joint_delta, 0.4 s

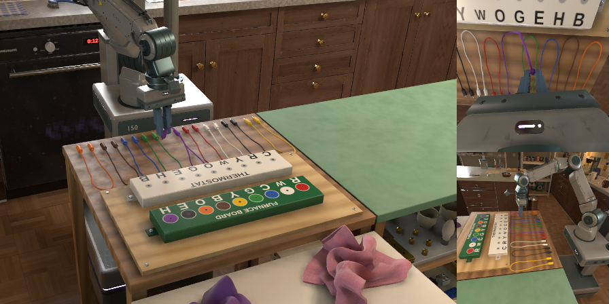R joints -121 -40 -109 97 -38 69 10, 559 -92 103, 4 5 -100, 17 -98 -4, 11. Torso joints 413. Base. Camera 1795 -504 770, -79 38 -49, 41 91 5

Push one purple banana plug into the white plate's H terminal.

R569483530533432291476489 B500500500
